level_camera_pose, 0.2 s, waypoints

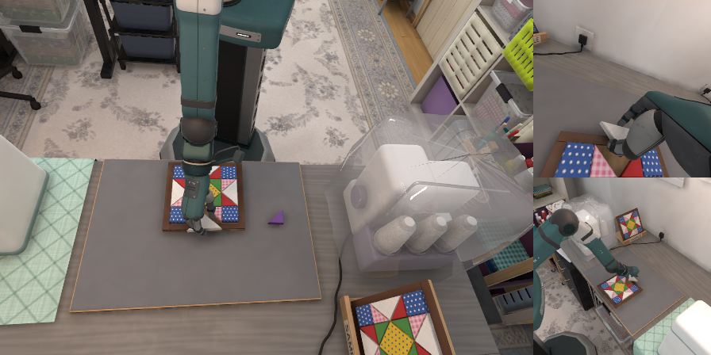R -40 727 333, 26 96 -9, -35 0 -94, 15, tips 15 25 124, 16 67 125, 6 44 68. Base. Camera 782, 12 83 54, 99 -14 0
R490682333526596491465500406015t500500500i500500500m500500500 B500500500

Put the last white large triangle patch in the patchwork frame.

R490682334525596491467500406001t500503499i500495499
